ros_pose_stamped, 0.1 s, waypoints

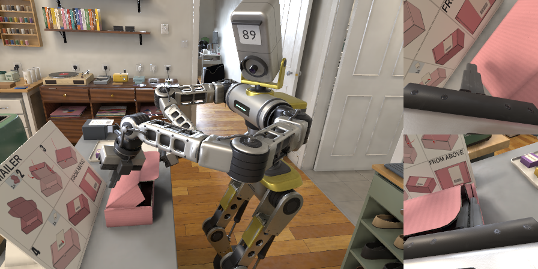R 470 -24 101, 89 -20 -41, -24 -97 -4, 2. L 587 135 143, 36 -23 -90, -92 -21 -31, 0. Base. Camera 569 800 574, -33 -86 -40, -94 34 4
right_pose: {position: {x: 0.4699, y: -0.0236, z: 0.1009}, orientation: {x: 0.831, y: -0.110, z: 0.543, w: 0.050}}
right_gripper: {position: 0.0019}
left_pose: {position: {x: 0.5874, y: 0.1352, z: 0.1428}, orientation: {x: -0.748, y: 0.626, z: -0.218, w: 0.028}}
left_gripper: {position: 0.0000}
base: {forward: 0.0000, left: 0.0000, turn_left: 0.000}

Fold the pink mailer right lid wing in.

right_pose: {position: {x: 0.4702, y: -0.0231, z: 0.1007}, orientation: {x: 0.834, y: -0.112, z: 0.539, w: 0.049}}
right_gripper: {position: 0.0000}
left_pose: {position: {x: 0.6074, y: 0.0788, z: 0.1172}, orientation: {x: -0.655, y: 0.747, z: -0.101, w: 0.054}}
